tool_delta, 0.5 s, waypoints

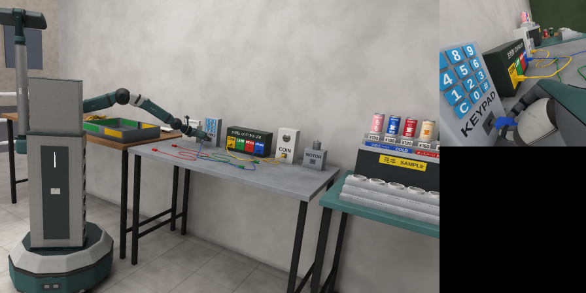R -51 442 2131, 45 55 71, 84 1 -54, 5, tips 17 33 124, 15 61 125, 7 45 63. Base. Camera 1293, 2 22 98, 100 -9 0

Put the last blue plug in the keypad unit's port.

R502501505500499496495t501512496i502488496m500500500 B500500500
